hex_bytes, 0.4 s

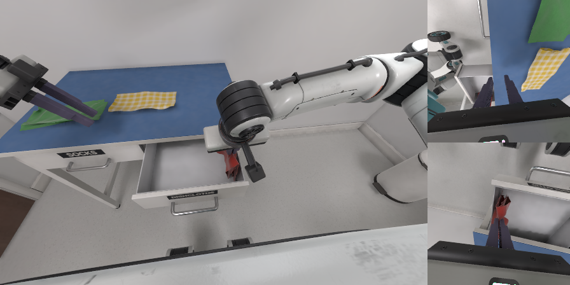R 54 366 261, 5 92 39, -99 11 -12, 4. L -367 289 325, 48 87 13, -25 0 97, 33. Base. Head -7 52. Camera 1149, 0 78 62, 100 0 0

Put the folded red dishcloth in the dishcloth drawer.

8338A18719807D576AF81800800800800800800BE9800800800800800
